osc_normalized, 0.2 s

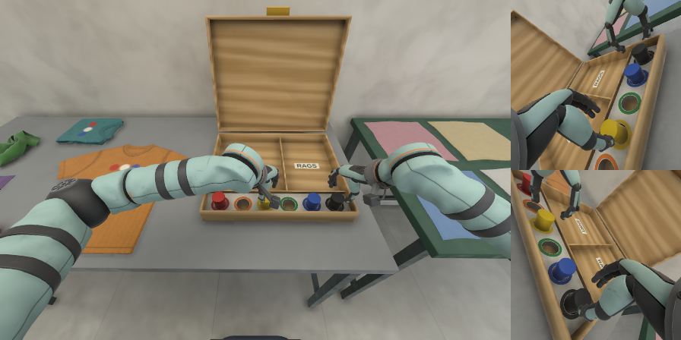R 499 -232 89, 0 0 -100, 91 42 0, 44, tips 13 11 105, 18 67 105, 3 68 105. L 500 -35 89, 2 -3 -100, -86 51 -3, 44, tips 12 -11 105, 18 -67 105, 3 -67 105. Base. Head 0 35. Camera 184 -1 506, 69 0 -72, 0 -100 0

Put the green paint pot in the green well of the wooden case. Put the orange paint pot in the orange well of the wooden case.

[-0.001, 0.003, 0.029, 0.000, 0.000, 0.000, -0.09, 0.000, 0.000, 0.000, 0.000, 0.000, 0.000, 0.000, 0.000, 0.000, 0.000, 0.001, 0.027, 0.000, 0.000, 0.000, -0.09, 0.000, 0.000, 0.000, 0.000, 0.000, 0.000, 0.000, 0.000, 0.000, 0.000, 0.000, 0.000, 0.000, 0.000]
